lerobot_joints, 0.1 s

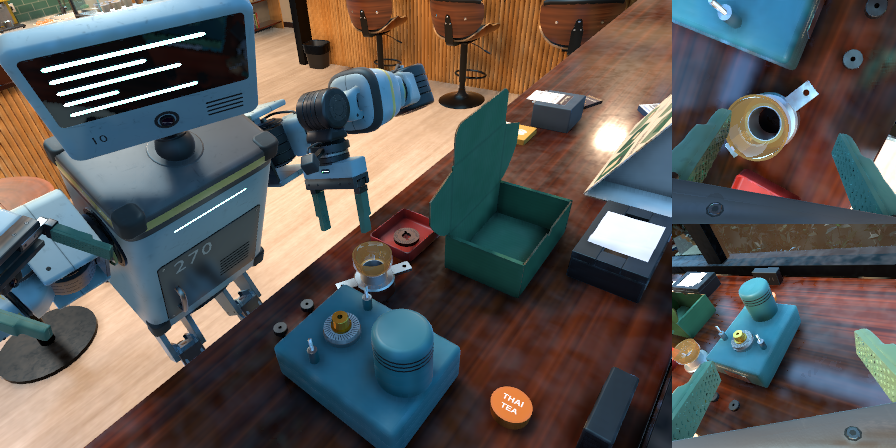R joints 74 82 14 138 -73 77 34, 344 -283 322, 77 49 -42, 51 -86 -7, 110. L joints 133 47 -75 131 -78 89 5, 382 132 160, 29 -21 -93, -95 -16 -26, 83. Torso joints 427. Base. Camera 846 -325 650, -58 55 -60, 74 66 -12
{"right_j1.pos": 74.0, "right_j2.pos": 81.9, "right_j3.pos": 14.3, "right_j4.pos": 138.1, "right_j5.pos": -73.1, "right_j6.pos": 76.6, "right_j7.pos": 34.2, "right_grip.pos": 100, "left_j1.pos": 132.9, "left_j2.pos": 46.5, "left_j3.pos": -75.4, "left_j4.pos": 131.0, "left_j5.pos": -77.9, "left_j6.pos": 88.8, "left_j7.pos": 5.1, "left_grip.pos": 75, "t1.pos": 426.9, "forward.pos": 0.0, "left.pos": 0.0, "turn_left.pos": 0.0}

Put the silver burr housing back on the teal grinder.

{"right_j1.pos": 74.0, "right_j2.pos": 82.0, "right_j3.pos": 14.3, "right_j4.pos": 138.1, "right_j5.pos": -73.1, "right_j6.pos": 76.6, "right_j7.pos": 34.2, "right_grip.pos": 100, "left_j1.pos": 130.7, "left_j2.pos": 50.9, "left_j3.pos": -74.9, "left_j4.pos": 130.6, "left_j5.pos": -76.8, "left_j6.pos": 86.7, "left_j7.pos": 8.6, "left_grip.pos": 75, "t1.pos": 426.9, "forward.pos": -0.1, "left.pos": 0.2, "turn_left.pos": 0.0}
